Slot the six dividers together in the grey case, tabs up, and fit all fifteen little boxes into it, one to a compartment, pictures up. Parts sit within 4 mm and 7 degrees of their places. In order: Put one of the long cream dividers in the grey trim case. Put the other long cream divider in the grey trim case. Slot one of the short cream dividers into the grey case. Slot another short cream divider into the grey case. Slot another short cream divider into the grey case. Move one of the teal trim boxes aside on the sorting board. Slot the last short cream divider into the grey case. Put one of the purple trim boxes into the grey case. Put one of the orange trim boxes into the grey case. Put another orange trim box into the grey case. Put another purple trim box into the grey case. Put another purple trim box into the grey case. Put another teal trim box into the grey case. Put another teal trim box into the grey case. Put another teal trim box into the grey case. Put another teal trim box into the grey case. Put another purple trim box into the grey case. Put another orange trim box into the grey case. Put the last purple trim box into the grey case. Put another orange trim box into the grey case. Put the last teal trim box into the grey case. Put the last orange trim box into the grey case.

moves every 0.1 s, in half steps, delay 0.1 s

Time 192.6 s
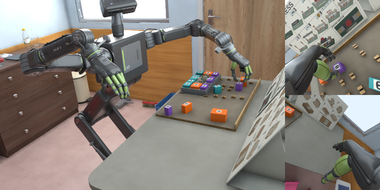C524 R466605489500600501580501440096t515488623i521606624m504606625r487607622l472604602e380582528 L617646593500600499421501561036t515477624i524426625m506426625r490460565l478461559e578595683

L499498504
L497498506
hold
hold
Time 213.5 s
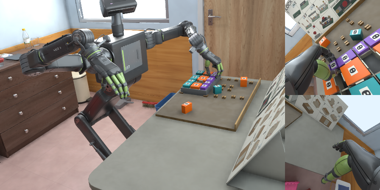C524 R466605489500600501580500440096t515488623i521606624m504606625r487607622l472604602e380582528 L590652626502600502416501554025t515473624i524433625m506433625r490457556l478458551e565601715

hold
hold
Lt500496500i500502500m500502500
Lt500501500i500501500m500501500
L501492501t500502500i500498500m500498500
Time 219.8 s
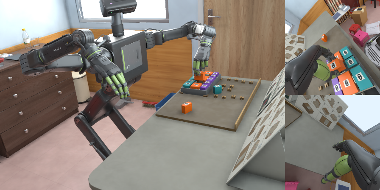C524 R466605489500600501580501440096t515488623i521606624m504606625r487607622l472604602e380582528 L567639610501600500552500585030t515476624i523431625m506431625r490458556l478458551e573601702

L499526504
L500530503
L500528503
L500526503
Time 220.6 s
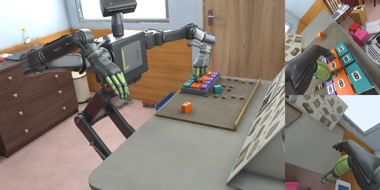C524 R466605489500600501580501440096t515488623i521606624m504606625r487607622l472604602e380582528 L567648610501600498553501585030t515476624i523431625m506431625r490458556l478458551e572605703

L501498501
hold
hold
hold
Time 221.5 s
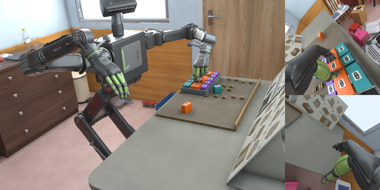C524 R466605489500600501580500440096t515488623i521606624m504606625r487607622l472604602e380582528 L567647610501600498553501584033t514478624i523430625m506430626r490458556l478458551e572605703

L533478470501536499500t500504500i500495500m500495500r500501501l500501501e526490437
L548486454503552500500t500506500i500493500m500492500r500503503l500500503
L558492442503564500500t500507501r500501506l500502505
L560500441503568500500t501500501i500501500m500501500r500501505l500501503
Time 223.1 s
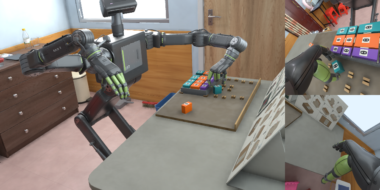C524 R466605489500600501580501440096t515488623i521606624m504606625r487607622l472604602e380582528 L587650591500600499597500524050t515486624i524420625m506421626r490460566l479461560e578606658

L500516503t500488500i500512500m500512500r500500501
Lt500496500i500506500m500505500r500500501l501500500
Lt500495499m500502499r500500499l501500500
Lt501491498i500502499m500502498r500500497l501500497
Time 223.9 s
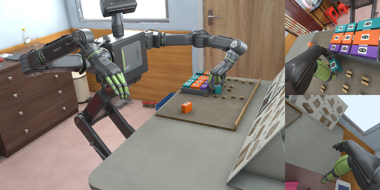C524 R466605489500600501580501440096t515488623i521606624m504606625r487607622l472604602e380583528 L587653591500600499597500524035t515478624i524427625m506427625r490460563l479461556e578607658

L498446509500502500500r500500497
L495434517500508500500t500492499r500500497l500500498
L485440546500522500500
L474460576500534500500
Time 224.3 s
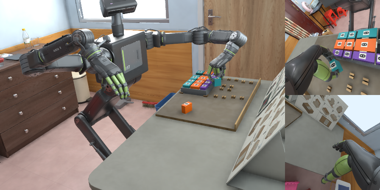C524 R466605488500600501580501440096t515488623i521606624m504606625r487607622l472604602e380583528 L586641593500600499598500519035t515478624i523427625m506428625r491460560l479461553e578603659

L465478601500546500500m500504499r499499498l500499499e503492573
L461490613500554500500e501484579
L460496618500556500500e494468587
L458498616501554501500e489466583
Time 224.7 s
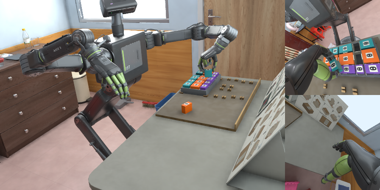C524 R466605489500600501580501440096t515488623i521606624m504606625r487607622l472604602e380583528 L579637615501600498599499483035t515478624i523427625m506428625r490460558l479460552e579600674

L463502602503548500500r500499499l500499499e485466573
L470506583501540501500e484472559
L478508559501528501500e489488539
L487510535501516501500
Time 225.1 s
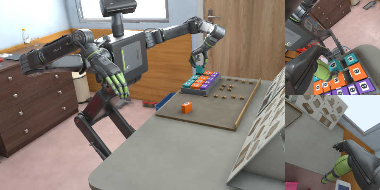C524 R466605489500600501580500440096t515488623i521606624m504606625r487607622l472604602e380583528 L571638635501600499588499452035t515478624i523427625m506428625r490459557l478459551e576593690

L496506516i500504499r500498499l500499500
hold
hold
hold
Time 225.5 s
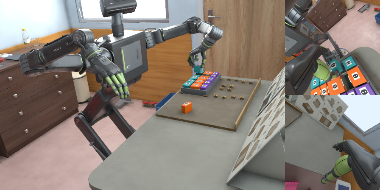C524 R466605489500600501580501440096t515488623i521606624m504606625r487607622l472604602e380583528 L570639638500600499586499448035t515478624i523428625m506428625r490457556l478458551e575593693

L500508503496502502500
L500520506492504503500
L500530506
L500534503
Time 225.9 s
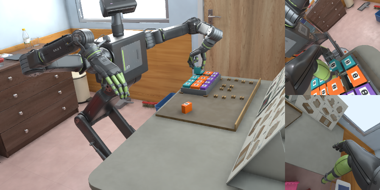C524 R466605489500600501580501440096t515488623i521606624m504606625r487607622l472604602e380583528 L570642638499600496585499447035t515478624i524428625m506428625r490457556l478458551e575594694

L499538501
L500536503
L500530503
L500518500
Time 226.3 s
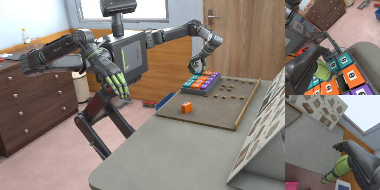C524 R466605489500600501580501440096t515488623i521606624m504606625r487607622l472604602e380583528 L570650639499600496585499447035t515478624i524428625m506428625r490457556l478458551e575597695

L500508500
hold
L500500503499500499500
hold
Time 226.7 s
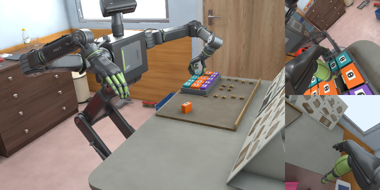C524 R466605489500600501580500440096t515488623i521606624m504606625r487607622l472604602e380583528 L570652638499600496585499447035t515478624i523428625m506428625r490457556l478458551e575598695

hold
Lt500494499i500502500m500503500
Lt500498500i500501500m500501500
Lt500501500i500499500m500499500
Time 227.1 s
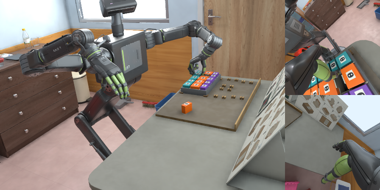C524 R466605489500600501580500440096t515488623i521606624m504606625r487607622l472604602e380583528 L570652638499600495585498447035t515478624i523428625m506428625r490457556l478458551e575598695

Lt500502500i500498500m500498500
hold
Lm500499500
L499496501t500503500i500495500m500496500
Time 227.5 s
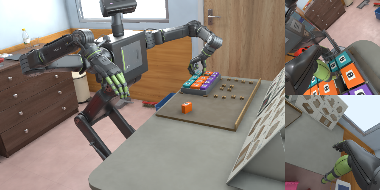C524 R466605489500600501580501440096t515488623i521606624m504606625r487607622l472604602e380583528 L570652638499600496585498447039t515480625i523427625m506426625r490457556l478458551e575598695

L499482501
L500466497500498500500t500506500i500494500m500495500r500501501l500501501e500484497
L492458476500490500500t500509500i500493501m500492500r500503503l500500503e503476481
L484460450501480501500r500502506l500501504
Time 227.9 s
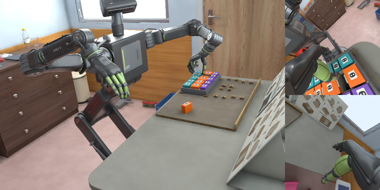C524 R466605489500600501580501440096t515488623i521606624m504606625r487607622l472604602e380582528 L570647638499600496585498448048t515485625i523421625m506421625r490458557l478459552e575597695

L472472415501468501500l501503504
L463486387501456501500i500498500r500500503l501502505
L458496374501450501500r500500502e511490420
L456498370501448501500r500500502e506490416
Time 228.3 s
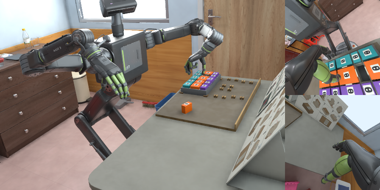C524 R466605489500600501580500440096t515488623i521606624m504606625r487607622l472604602e380583528 L564642617500600497596500473060t515491625i523416626m506416625r490460562l479461557e578594683

L456498370500448500500r500500502l500500502e502494418
L456500370500448500500r500500502e497494418
L456500370499446501500r500500502e492494420
L456500370499446501500e487492420
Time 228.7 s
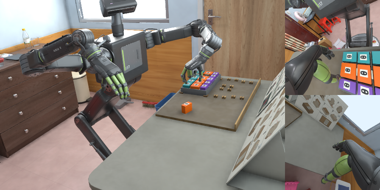C524 R466605489500600501580501440096t515488623i521606624m504606625r487607622l472604602e380583528 L554642588500600499599500512061t515491625i523415626m506416625r490460565l478461560e578592664

L456498370499448499500r500500501e479488416
Re499496504 L456500373499448499500e475486415
L460504384499452499500e471488422
L466508401499458499500e470492429
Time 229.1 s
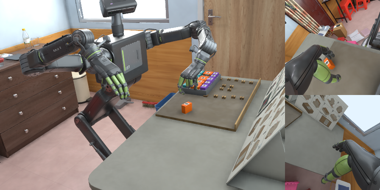C524 R466605488500600501580501439096t515488623i521606624m504606625r487607622l472604602e380582528 L545642560500600500587500549061t515491625i523415626m506416625r490460566l478461560e574589645

L479516434499472499500e477498451
L490520464497484500500
L497514486
hold
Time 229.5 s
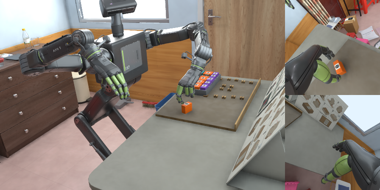C524 R466606488500600501580501440096t515488623i521606624m504606625r487607622l472604602e380582528 L540646547500600500577500564061t515491625i523415626m506416625r490460566l478461560e569589634

hold
hold
L499510501
L499524501t500497500i500504500m500503500
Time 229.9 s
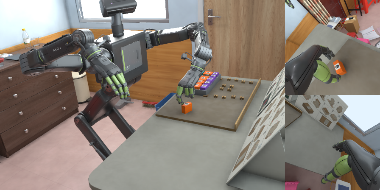C524 R466605489500600501580501440096t515488623i521606624m504606625r487607622l472604602e380582528 L540647547500600500577500564061t515491625i523415626m506416625r490460566l478461560e569589634

L500530503500498500500t500496500i500502500m500502500l501500499
L500526503i500504500m500505500l501500500
L500514503t500489500i500511500m500511500
Lt500498500i500501500m500502500
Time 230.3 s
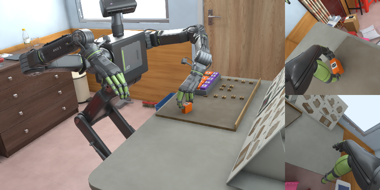C524 R466605489500600501580501440096t515488623i521606624m504606625r487607622l472604602e380582528 L540653547500600500576500565054t515488625i523419626m506419626r490460566l479461559e569593633

Lt500493499i500503499m500503499r500500498l500500498
L499494504t500492498i500502499m500502498r500500497
L499480504t500491499i500505499m500505499l501500497
L502460504500502500500m500505499r500500497l501500497
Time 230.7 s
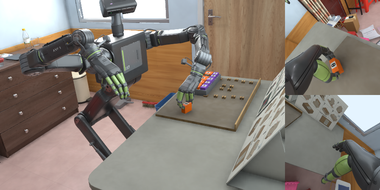C524 R466605489500600501580501440096t515488623i521606624m504606625r487607622l472604602e380582528 L540652547500600500576500565046t515483624i524422625m506422625r490460564l479461558e569593633

L506440514500506500500r500500497e499470507
L513430531500512500500t501492499l500500498e504466520
L530444565500526500500r500500497l500500498e516480545
L548466598500540500500e527500563
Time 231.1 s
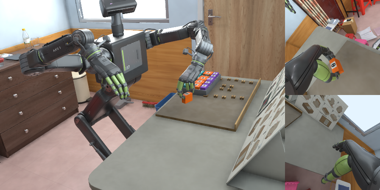C524 R466605488500600501580501440096t515488623i521606624m504606625r487607622l472604602e380582528 L542640551501600500581500559045t515483624i524423625m506423625r490460561l479461555e570587636

L557484618500548500500r500499497l500499498e529512572
L561496626500552500500e526516573
L559500631500554500500e521516568
L558498629501554499500r499499498l500499498e516512566
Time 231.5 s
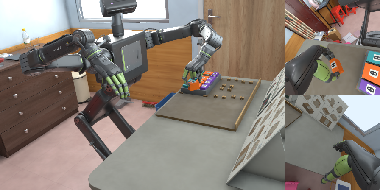C524 R466605489500600501580501440096t515488623i521606624m504606625r487607622l472604602e380582528 L555637577501600498597500526045t515483624i524423625m506423625r490459558l479460553e576589652

L559502631503554500500e510508566
L561500629503556500500e506504565
L561500629503554500500r500498499l500499499e503504565
L559500628503554500500e500506565
